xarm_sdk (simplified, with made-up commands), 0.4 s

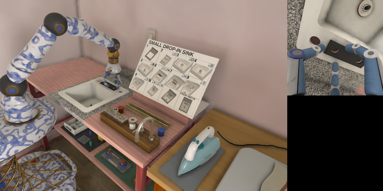R 555 -120 762, 1 2 -100, 4 100 2, 55, tips 0 -35 146, 30 18 146, -31 18 146. Base. Camera -181 -942 1340, 68 53 -51, 65 -76 6
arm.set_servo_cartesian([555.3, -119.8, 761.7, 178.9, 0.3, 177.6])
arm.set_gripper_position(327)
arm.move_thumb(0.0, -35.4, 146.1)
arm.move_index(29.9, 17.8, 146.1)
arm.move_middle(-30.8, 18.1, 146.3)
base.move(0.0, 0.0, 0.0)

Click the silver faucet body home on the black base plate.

arm.set_servo_cartesian([522.8, -157.1, 823.7, 181.7, 9.3, 173.1])
arm.set_gripper_position(237)
arm.move_thumb(0.0, -28.4, 146.4)
arm.move_index(23.7, 13.8, 146.5)
arm.move_middle(-24.3, 13.9, 146.7)
base.move(-0.1, 0.0, 0.0)
